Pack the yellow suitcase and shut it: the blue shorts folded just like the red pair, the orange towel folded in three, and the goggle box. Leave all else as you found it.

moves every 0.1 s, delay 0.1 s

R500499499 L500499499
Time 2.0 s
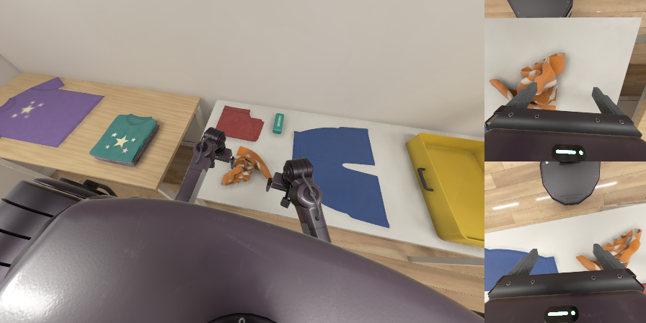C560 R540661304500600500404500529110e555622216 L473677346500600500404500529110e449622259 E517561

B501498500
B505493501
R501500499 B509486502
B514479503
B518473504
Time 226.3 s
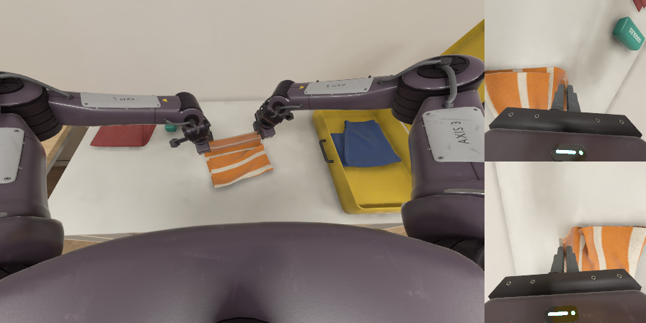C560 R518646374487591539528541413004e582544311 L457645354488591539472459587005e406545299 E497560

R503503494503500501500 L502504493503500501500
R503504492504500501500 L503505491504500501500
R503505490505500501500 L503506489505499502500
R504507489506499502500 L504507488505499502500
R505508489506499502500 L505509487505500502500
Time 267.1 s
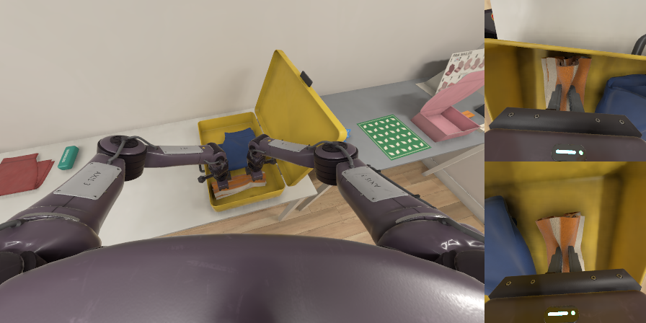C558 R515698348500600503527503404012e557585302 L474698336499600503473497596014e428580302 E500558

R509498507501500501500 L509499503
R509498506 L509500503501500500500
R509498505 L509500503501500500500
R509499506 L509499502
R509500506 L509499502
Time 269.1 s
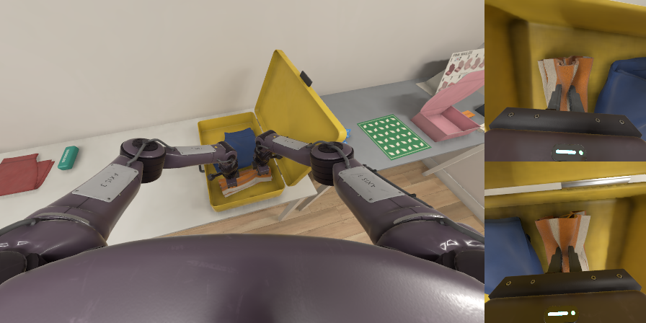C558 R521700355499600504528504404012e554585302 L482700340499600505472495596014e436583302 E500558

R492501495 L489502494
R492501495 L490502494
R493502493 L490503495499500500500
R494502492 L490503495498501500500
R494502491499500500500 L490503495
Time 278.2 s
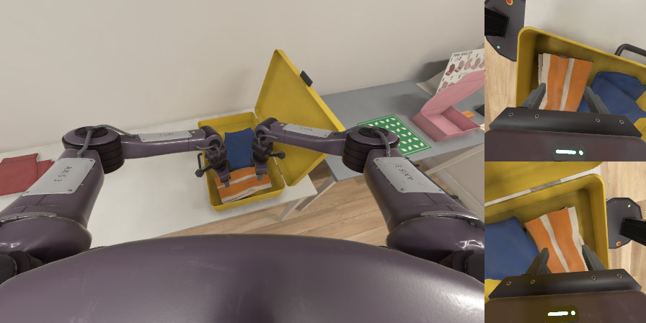C558 R519673341500600500504500400066e575574304 L475673336506600504450499587078e413571301 E500558

R503478478499514500500 L485479497502486497500
R505484480499513500500e513492498 L484484498504485497500
R506488480499513500500e511488500 L483488497505485498500
R506489479500513500500e511487500 L483489497505485498500
R508490479500513500500e511488499 L481489496505485498503
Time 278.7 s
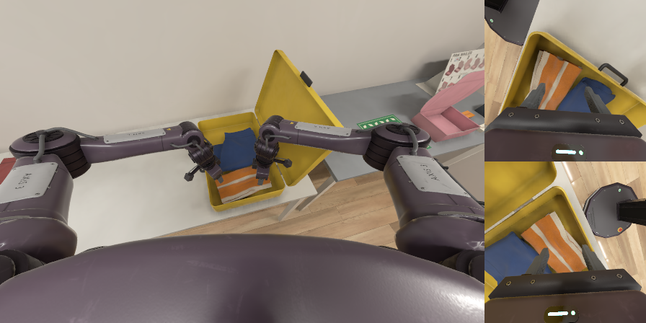C558 R521664330500600500478500402066e584569303 L466665335508599513428496569078e399568294 E500558

R508490479499513500500e511487499 L480490496506485499500
R508490479499513500500e512491497 L479491496506485498500
R509491480500513500500e511493496 L478491496505485498500
R510491480500514500500e512490496 L476491496505485498500
R510492479500513500500e510488497 L476492496506485498500
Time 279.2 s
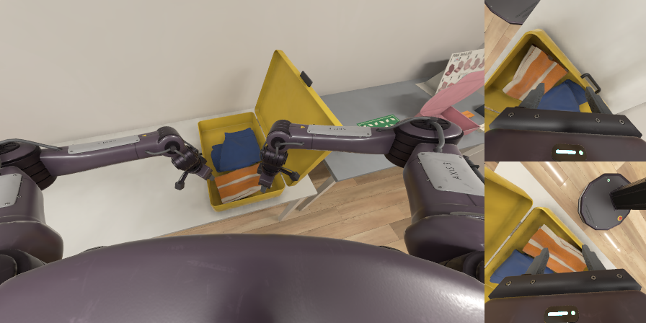C558 R526659320500600500454500411066e592563301 L454659334506596526411493544081e387566283 E500558

R511493479500513500500e510490496 L474493495505485498500
R512494479499513500500 L473493495505485498500
R513494479499513500500 L472494495506485499500
R513494479500513500500 L471495495506485499503
R514495479500513500500 L470495495505485498500
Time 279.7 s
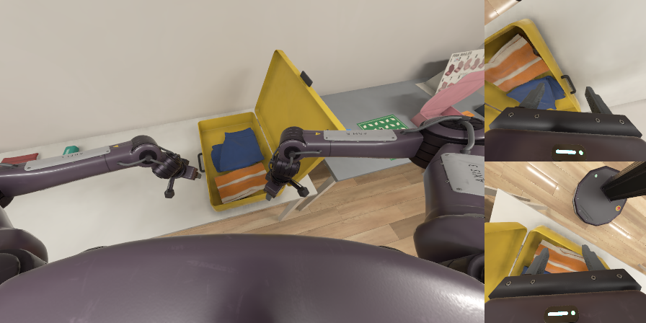C558 R533655309500600500433500426066e600560297 L438656332499593537401493516081e378562270 E500558

R515496479500513500500e515496489 L469495494505485498500
R516497479500513500500e514494489 L468496494506486498500
R517497479500513500500 L468497494506486498500
R516498481500511500500 L470497494505487499500
R515499484499510500500 L473498495504488499500
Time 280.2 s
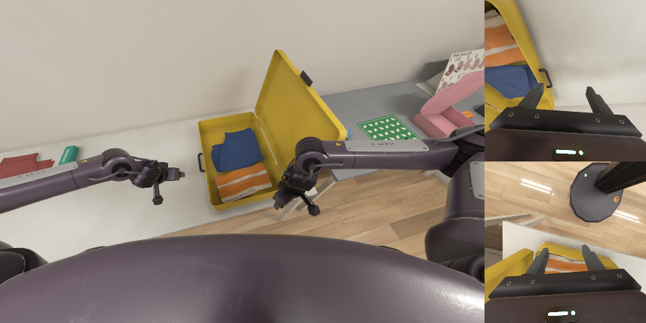C558 R541653298500600500417500444066e609558289 L421654329491589545401497488084e371558256 E500558

R513499487500509500500 L477499496503490499500
R511499488500507500500 L481499497503492499500
R509500490500505500500 L485499498503494499500
R508500493500504500500 L488499497502495499500
R505499495 L493499497
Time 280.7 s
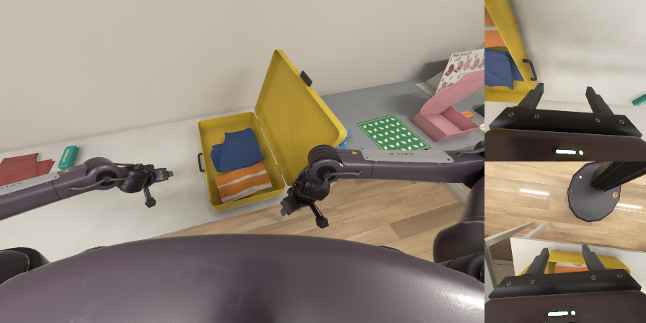C558 R547653293500600500410500456066e615558283 L410654328486587548404500473084e369555248 E500558

hold
L500500499
hold
hold
hold
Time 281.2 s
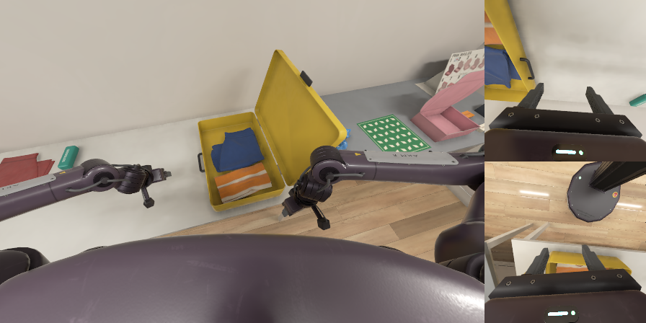C558 R547653292500600500410500456066e615558282 L409654327486587548404500473084e369555248 E500558

hold
R500500499
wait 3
B500501500
B501506500
B502513500
B503520500
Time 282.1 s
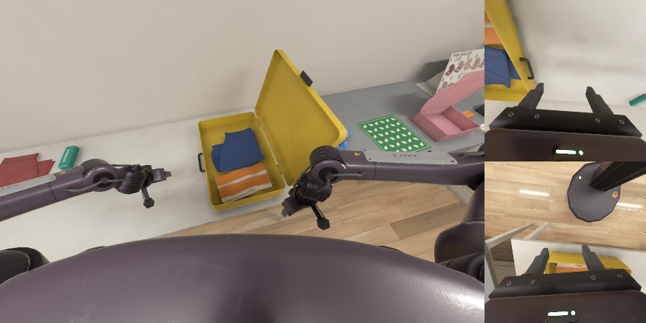C558 R546653293500600500410500456066e613558283 L409654328486587548404500473084e367555248 E500558

B504525500
B505531500
R498500499 B506536500
B507541500
L500499499 B508545500
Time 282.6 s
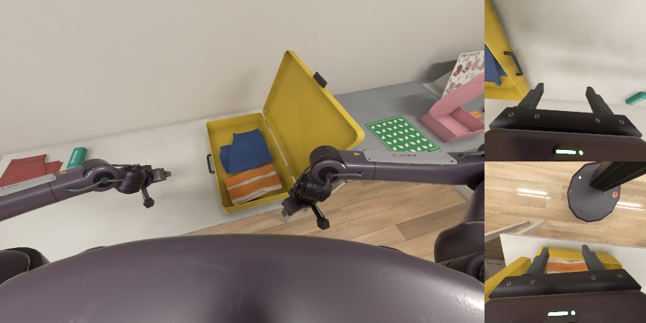C558 R547653293500600500410500456066e612558283 L409654328486587548404500473084e366555248 E500558

B508549500
B508553500
B509556500
B510558500
B510560500
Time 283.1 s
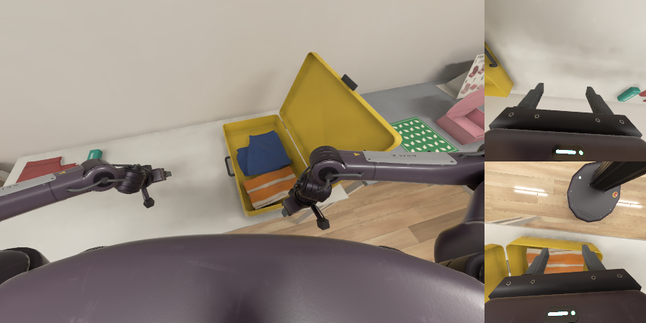C558 R547653292500600500410500456066e611558283 L409654328486587548404500473084e366555249 E500558

B510561500
B510561500
B510561500
B510561500
B510559500
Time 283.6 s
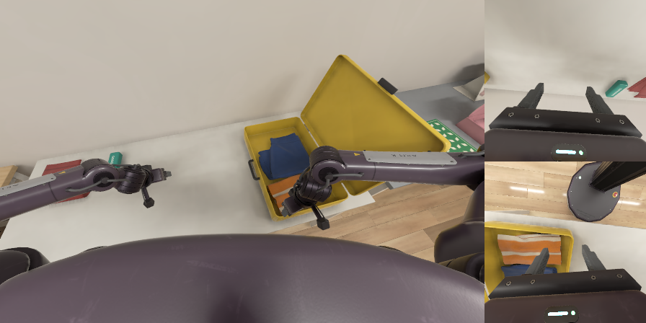C558 R547653292500600500410500456066e611558283 L409654328486587548404500473084e366555248 E500558

B509557500
B509555500
B508552500
B508547500
B507543500
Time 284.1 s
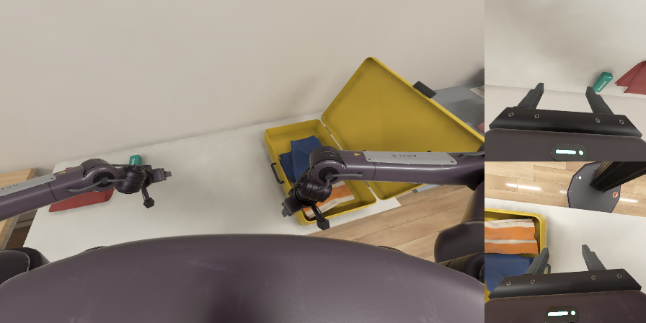C558 R547653292500600500410500456066e613558283 L410654327486587548404500473084e367555248 E500558

B506539500
B505534499
B505529499
B504523500
B503517501
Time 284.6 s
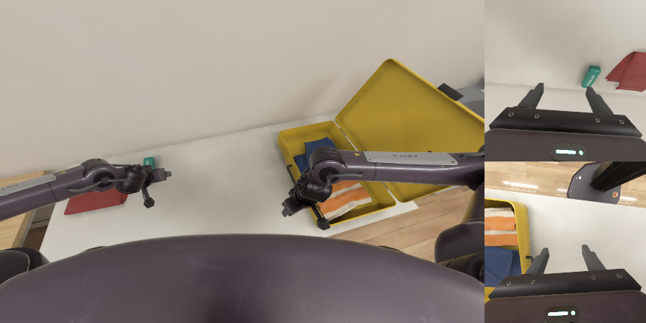C558 R547653292500600500410500456066e615558283 L410654327487587548404500473084e369555248 E500558

B502511500
hold
hold
hold
hold
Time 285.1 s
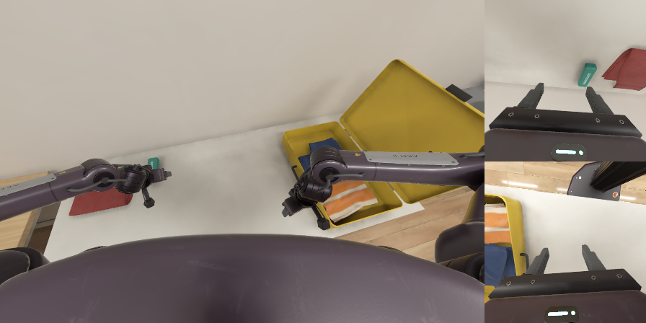C558 R547653292500600500410500456066e615558282 L410654327486587548404500473084e370555248 E500558

hold
hold
hold
hold
hold
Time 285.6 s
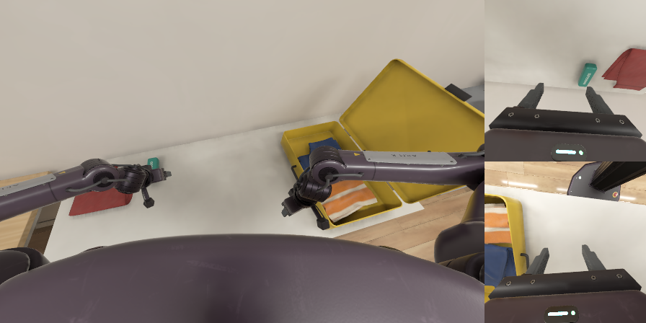C558 R547653292500600500410500456066e615558283 L410654328486587548404500473084e369555248 E500558

hold
R501503499e500504501 L501503499e500505502
R500511499e500511501 L500510499e500512502
R500519499e500519500 L500518499e500520501
R501524499e499522500 L500524499e501523503
